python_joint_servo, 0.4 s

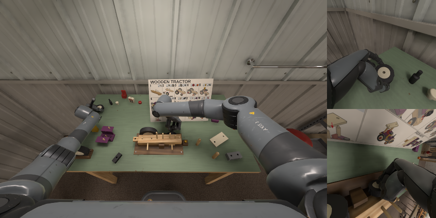R joints 69 22 -93 73 84 -91 108, 484 -54 867, -68 7 -73, 45 -75 -49, 0, tips 23 44 80, 24 48 124, 6 44 75, -13 40 67. L joints 29 35 -23 40 11 -24 100, 703 506 845, 53 -29 -80, -41 -91 6, 37, tips 15 -11 123, 27 -83 125, 6 -44 64, -13 -42 57. Torso joints 776. Base. Head 0 50. Camera 128 1 1527, 64 0 -77, 0 -100 0
right.servo_j([1.211, 0.387, -1.623, 1.270, 1.465, -1.596, 1.877])
right.gripper.move(0.000)
right.move_thumb(0.023, 0.044, 0.080)
right.move_index(0.024, 0.048, 0.124)
right.move_middle(0.006, 0.044, 0.075)
right.move_ring(-0.013, 0.040, 0.067)
left.servo_j([0.498, 0.602, -0.407, 0.703, 0.196, -0.411, 1.752])
left.gripper.move(0.037)
left.move_thumb(0.015, -0.011, 0.123)
left.move_index(0.027, -0.083, 0.125)
left.move_middle(0.006, -0.044, 0.064)
left.move_ring(-0.013, -0.042, 0.057)
torso.move(0.776)
base.move(0.000, 0.000, 0.000)
head.move(0.002, 0.873)

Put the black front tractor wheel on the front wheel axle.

right.servo_j([1.212, 0.392, -1.624, 1.281, 1.460, -1.592, 1.886])
right.move_thumb(0.024, 0.044, 0.080)
right.move_index(0.024, 0.047, 0.124)
right.move_middle(0.006, 0.043, 0.075)
left.servo_j([0.274, 0.848, -0.450, 1.291, 0.313, -0.671, 1.661])
left.gripper.move(0.022)
left.move_thumb(0.020, -0.038, 0.119)
left.move_index(0.025, -0.057, 0.120)
